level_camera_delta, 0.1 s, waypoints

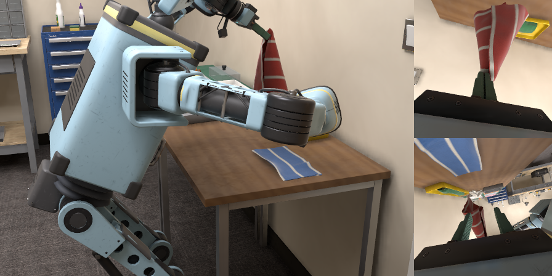R 222 421 1374, -29 34 89, -95 -1 -31, 49. L 188 216 1598, 76 61 23, -29 0 96, 2. Base. Camera 1381, 0 34 94, 100 1 0

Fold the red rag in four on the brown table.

R500500500 L500500500500500500501 B500500500
